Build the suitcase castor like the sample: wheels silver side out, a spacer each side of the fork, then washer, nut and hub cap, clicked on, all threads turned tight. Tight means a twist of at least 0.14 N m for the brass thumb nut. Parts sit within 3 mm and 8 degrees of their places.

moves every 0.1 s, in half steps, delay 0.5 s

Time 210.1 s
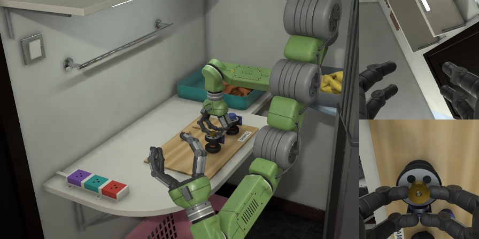C526 R526715653499600499417500556019t519483631i518518631m482508627r482492627e602654639 L490636492465427558411545502061t519539647i518461647m482461647r482539647e556650511

R500500503500484500500t500499500m500500499r500500499
R499500504500474500500t500498500i500501500m500502500r500498500
R496500505500454500500t500498499i500502499m500503500r500497500
R491500505500432500500t500496500i500505500m500507501r500493501
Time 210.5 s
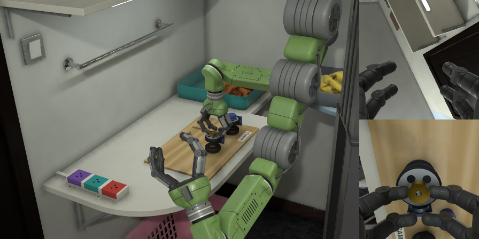C526 R526715653499600499417500556020t519482631i518518631m482510628r482489628e602654639 L490636492465427558411545502061t519539647i518461647m482461647r482539647e556650511

R488500506499414502500t500498500i500505500m500508502r500492502
R485498503499402502500i500502500m500507502r500493502
R486498499502396501500t500501500i500499500m500505502
R485498496502394501500i500497499r500497501e485488503
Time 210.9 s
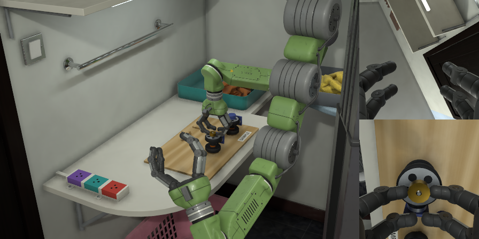C526 R525715653500600499410500543023t519480631i518520631m482511627r482489628e601653640 L490636492465427558411545502061t519539647i518461647m482461647r482539647e556650511

R488500493500394500500e488488503
R487498490499394502500r500499501e488490503
R492500488499394502500i500499500e490492503 Le500506503
R494500488499394502500
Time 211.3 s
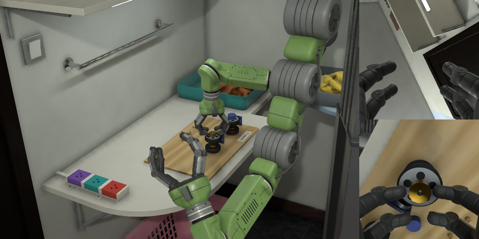C526 R522715654500600499402500480030t519478631i518524631m482519629r482481629e599653640 L490636492465427558411545502061t519539647i518461647m482461647r482539647e556650511

R497500485500394500500
R497496485502394501500
R504500485500394500500
R507500485499396502500
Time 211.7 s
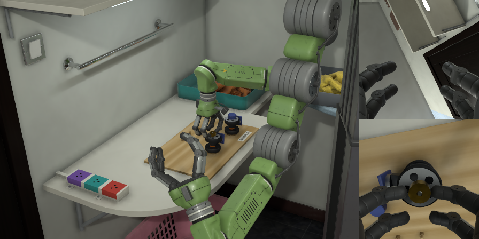C526 R519715652500600499451499413027t519479631i518521630m482520630r482479630e595650641 L490635492465427558411545502061t519539647i518461647m482461647r482539647e555650511

R509500489499412502500
R508498493500434500500
R505500497500464500500
hold
